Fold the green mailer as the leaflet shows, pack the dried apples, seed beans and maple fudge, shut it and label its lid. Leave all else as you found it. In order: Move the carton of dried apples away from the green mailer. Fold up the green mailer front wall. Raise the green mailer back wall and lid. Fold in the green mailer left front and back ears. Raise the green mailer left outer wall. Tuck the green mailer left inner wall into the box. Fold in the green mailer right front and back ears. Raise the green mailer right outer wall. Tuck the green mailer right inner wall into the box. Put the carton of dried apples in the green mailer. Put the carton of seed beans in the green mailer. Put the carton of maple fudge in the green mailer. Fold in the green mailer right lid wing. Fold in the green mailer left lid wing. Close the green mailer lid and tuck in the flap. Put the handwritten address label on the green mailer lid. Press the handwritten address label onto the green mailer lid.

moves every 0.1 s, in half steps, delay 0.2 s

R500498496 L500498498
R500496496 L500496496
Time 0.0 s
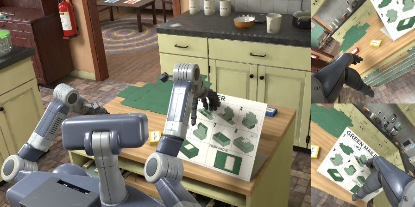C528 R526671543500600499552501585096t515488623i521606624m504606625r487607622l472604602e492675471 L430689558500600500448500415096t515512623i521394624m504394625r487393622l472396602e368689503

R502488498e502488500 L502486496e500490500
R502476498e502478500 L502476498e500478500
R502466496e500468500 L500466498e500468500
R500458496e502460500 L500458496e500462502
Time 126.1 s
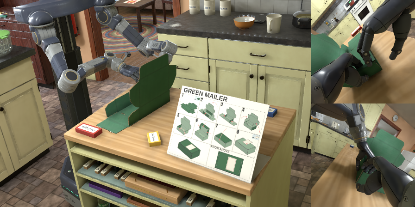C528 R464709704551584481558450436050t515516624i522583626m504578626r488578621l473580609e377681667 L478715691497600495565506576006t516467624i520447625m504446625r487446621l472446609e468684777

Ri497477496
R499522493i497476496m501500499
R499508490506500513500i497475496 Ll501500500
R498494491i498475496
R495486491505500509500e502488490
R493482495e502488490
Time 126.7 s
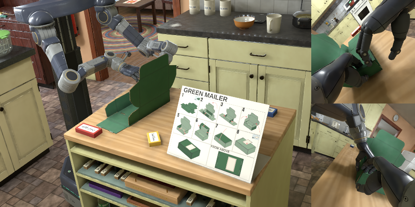C528 R465708703549585482560452436046t515516624i521577626m504577625r488578621l473580609e377680666 L478715691496600496565506576006t516467624i520447625m504446625r487446621l473445609e468684777

R493482495503500503500i499490497m500501501e500490492
R493486495i500505501
R494494497i501517503m499500500
R496504498i501518503
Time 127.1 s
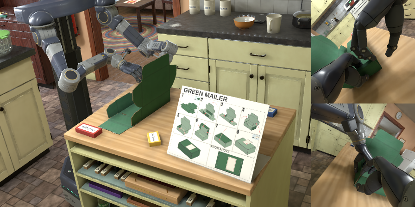C528 R464704701547587484561454436037t515516624i519558622m505578625r488578621l473580609e377678664 L478715691496600496565506576006t517467623i520446625m504446625r487447621l473446609e468685777

R496514498i501512502
R497520500
R499520501i501502500
R499522501 Lt499495499
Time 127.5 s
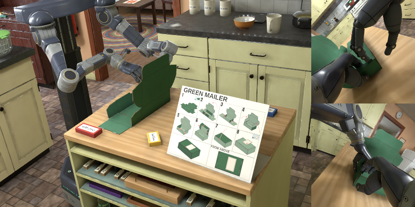C528 R464705701547587484561455435046t515516624i520576625m504578625r488578621l473580609e376679664 L478715691496600496565506576006t517467623i520446625m504446625r487447621l473446609e468685777

R500530500 Lt499497500i500503500m500501500r501500500
R501528499 Li500503499
Lt500495499
Ri499495501 Lt501493498i500505498m500504499
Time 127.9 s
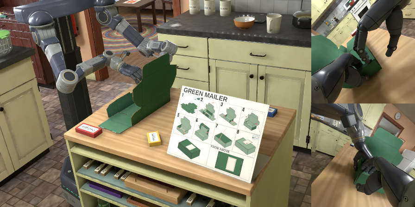C528 R463707701549586483560453436048t515516624i522581625m504578625r488578621l473580609e375680665 L478715691497600496564505576006t516467624i520446625m504446625r487447621l473446609e468685777

Ri499494501
R503522497i499493501
Ri499492501
Ri499490500
